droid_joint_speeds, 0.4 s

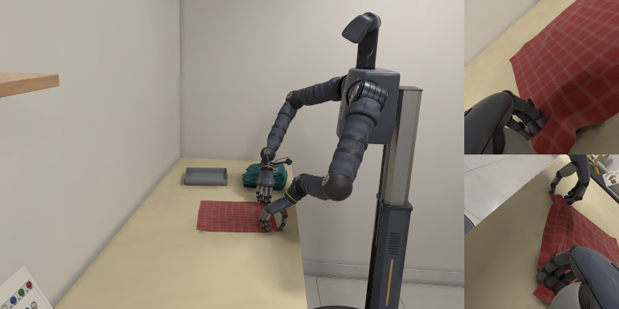R joints 70 45 -128 88 -37 20 81, 398 -191 15, 0 1 -100, 1 100 1, 44, tips 15 17 125, 21 76 125, 4 76 125, -12 76 121, -28 78 109. L joints 21 37 -81 110 -12 -74 91, 364 117 15, 2 0 -100, -100 -9 -2, 40, tips 15 -19 124, 21 -73 125, 4 -75 125, -13 -71 122, -28 -73 109. Torso joints 848. Base. Camera 357 1784 726, 10 -96 -24, -99 -11 3

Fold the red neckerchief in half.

[0.08, 0.03, -0.06, 0.09, -0.02, -0.03, 0.05, 0.58, 0.003, 0.003, -0.001, 0.000, 0.000, 0.000, 0.000, 0.000, 0.000, 0.000, 0.000, 0.000, 0.000, 0.000, 0.000, 0.00, 0.02, 0.01, 0.07, 0.01, -0.05, -0.02, 0.59, 0.000, 0.000, 0.000, 0.000, 0.000, 0.000, 0.000, 0.005, 0.002, 0.000, 0.004, 0.000, 0.000, 0.005, 0.000, 0.000, 0.000, 0.000, 0.000]
